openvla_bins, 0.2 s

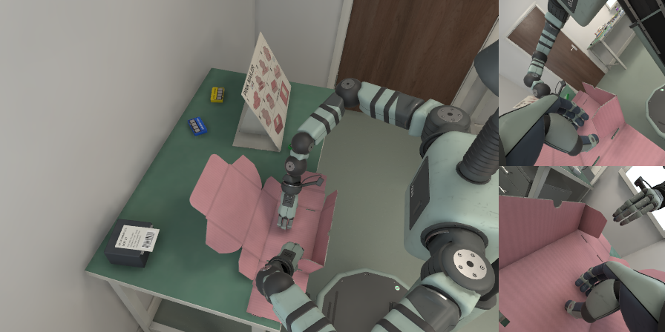R 132 182 1206, 2 62 79, -29 76 -59, 26, tips 13 20 104, 18 59 105, 3 59 105, -10 59 103. L 126 268 1007, 14 47 87, -42 82 -38, 26, tips 13 -20 104, 18 -59 106, 3 -59 105, -11 -59 102. Base. Camera 1830, 0 -65 -76

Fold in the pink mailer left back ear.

128 128 128 128 128 128 87 128 128 128 128 128 128 128 128 128 128 128 128 110 137 125 132 121 89 83 128 128 128 128 128 128 128 128 128 128 128 128 128 128 128
